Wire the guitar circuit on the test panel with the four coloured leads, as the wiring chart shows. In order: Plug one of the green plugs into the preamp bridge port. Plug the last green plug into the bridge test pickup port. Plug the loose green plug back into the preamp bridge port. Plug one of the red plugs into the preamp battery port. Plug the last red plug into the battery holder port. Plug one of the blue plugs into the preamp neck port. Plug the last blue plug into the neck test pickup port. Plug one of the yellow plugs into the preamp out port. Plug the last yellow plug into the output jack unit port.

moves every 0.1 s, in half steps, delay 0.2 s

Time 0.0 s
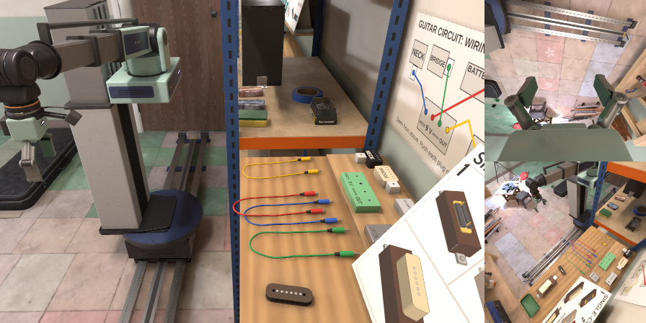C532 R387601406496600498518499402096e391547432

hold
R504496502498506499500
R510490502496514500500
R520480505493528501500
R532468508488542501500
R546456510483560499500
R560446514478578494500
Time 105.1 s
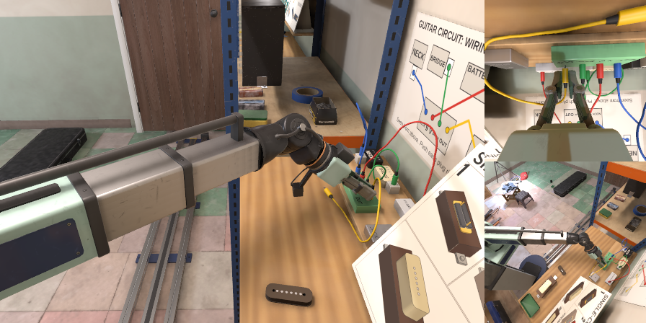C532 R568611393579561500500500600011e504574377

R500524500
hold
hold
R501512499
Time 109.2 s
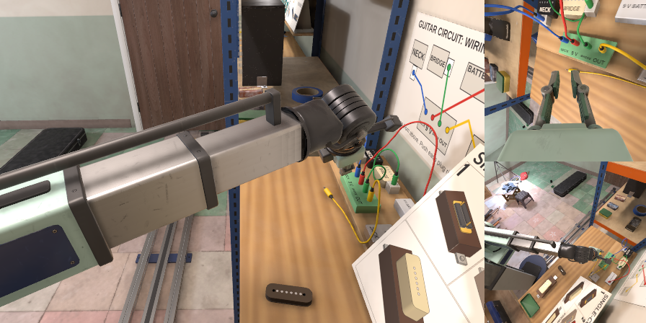C532 R555597399523577560522556420021e520555353

R501544507523584620500
R501548507516580622500
R501544507508572616500
R500542506502562605500
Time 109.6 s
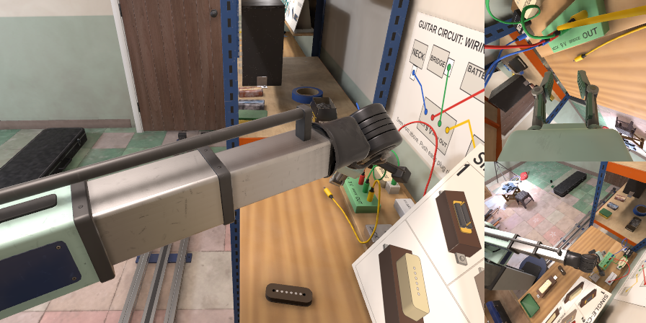C532 R555603400504574567447559439044e530562351

R500532506499548582500
R500522503497532559500
R501514501497520537500
hold
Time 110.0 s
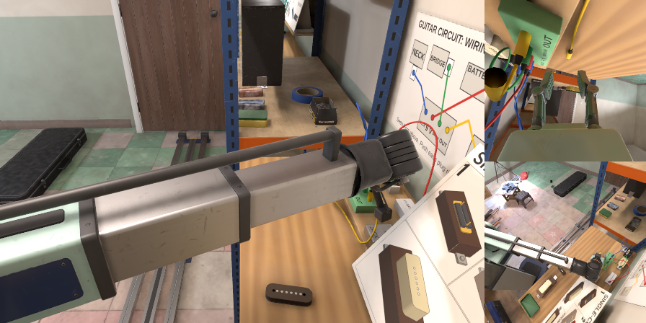C532 R555609401487569572407516468044e539570350

hold
hold
hold
hold
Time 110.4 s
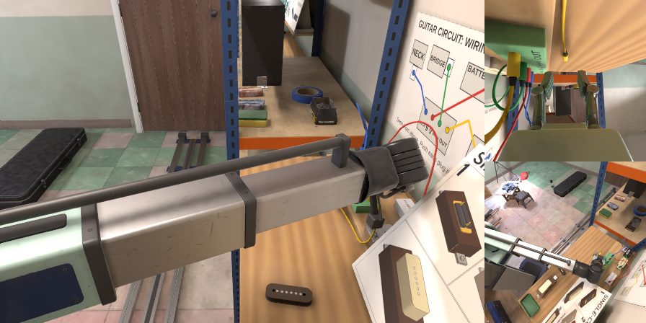C532 R555611401483567572403500476044e542572351

R497510508500502500474
R493522518501502501500
R490536530503504500500
R490546532503504500500
R491542525503504500500
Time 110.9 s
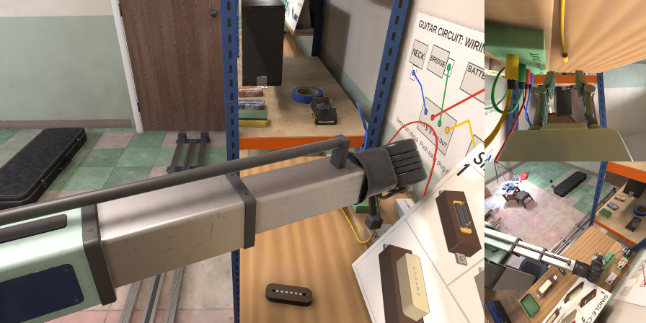C532 R555612402483567572403500477026e542573351

R496534516
R497524506
R499520501
hold
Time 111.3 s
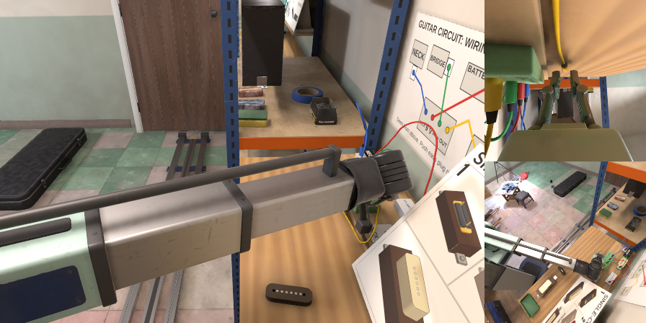C532 R553619407484566574402500479018e540580354

R500508500
hold
R500502500500500500482
hold
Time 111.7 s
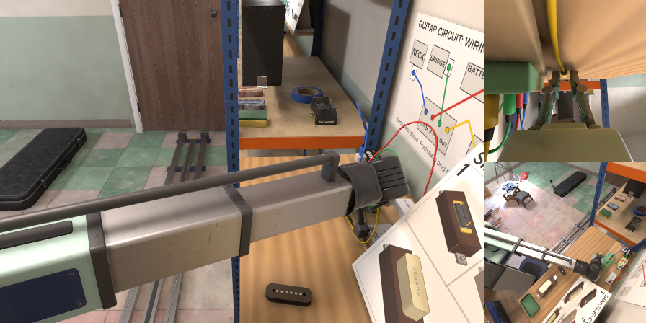C532 R553621407484566574402500479018e539582354

hold
hold
hold
hold
